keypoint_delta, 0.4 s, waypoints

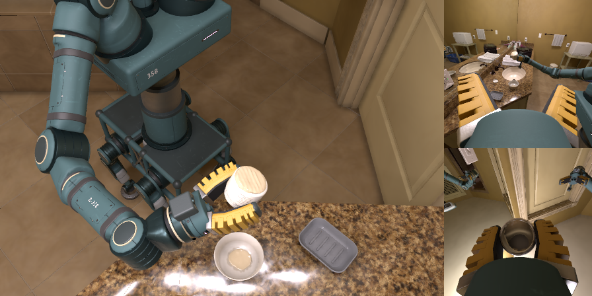R 44 560 304, 88 -37 29, -31 0 95, 49. L 307 420 739, -55 7 -83, -83 11 55, 87. Camera 890, 1 82 57, 100 -2 0

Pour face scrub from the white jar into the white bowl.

R501520501496498509503498490 L501501500496500502503499498
